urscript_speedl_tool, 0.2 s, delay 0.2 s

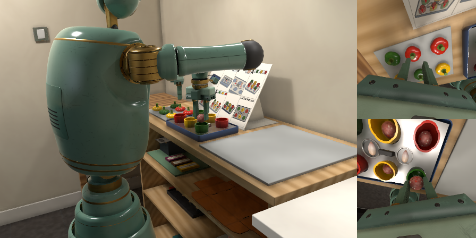R 72 357 1275, 0 100 0, 81 0 -59, 35. L -13 354 1674, -1 100 0, -7 0 -100, 31. Base. Camera 1244, -2 27 96, 100 6 0

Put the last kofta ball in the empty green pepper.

speedl(in_tool([0.001, 0.001, 0.037, 0.00, 0.00, 0.00]), a=5) # right
rq_move(180) # right
speedl(in_tool([-0.005, -0.030, 0.103, 0.00, 0.06, 0.00]), a=5) # left
rq_move(183) # left
set_base([0.000, 0.000, 0.00])
